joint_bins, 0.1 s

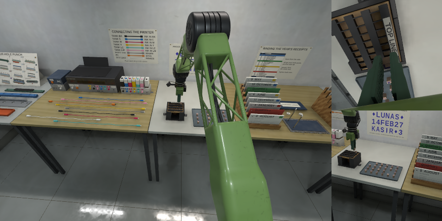R joints -11 50 87 0 43 -78, 949 172 109, 0 -1 -100, 100 -1 0, 13. Torso joints 643. Base. Camera 25 201 794, 76 5 -64, 7 -100 0

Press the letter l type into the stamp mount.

128 129 129 128 126 128 0 128 128 128 128
